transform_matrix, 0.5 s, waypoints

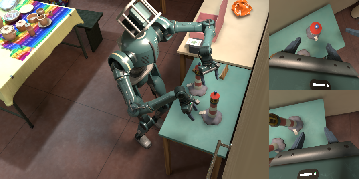R 567 -128 253, 39 15 -91, 35 -94 0, 67. L 532 96 339, 34 -13 -93, -39 -92 -1, 88. Base. Camera 1083 -965 1713, -50 40 -77, 73 67 -13
right matrix: 0.848 0.354 0.393 0.567 0.321 -0.935 0.149 -0.128 0.421 0.000 -0.907 0.253; gripper: 0.067
left matrix: 0.856 -0.391 0.337 0.532 -0.368 -0.920 -0.132 0.096 0.362 -0.011 -0.932 0.339; gripper: 0.088
base: 0.000 0.000 0.000

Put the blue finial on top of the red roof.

right matrix: 0.852 0.353 0.387 0.567 0.322 -0.936 0.145 -0.128 0.413 0.001 -0.911 0.253
left matrix: 0.857 -0.396 0.329 0.479 -0.371 -0.918 -0.141 0.117 0.358 -0.001 -0.934 0.348; gripper: 0.110
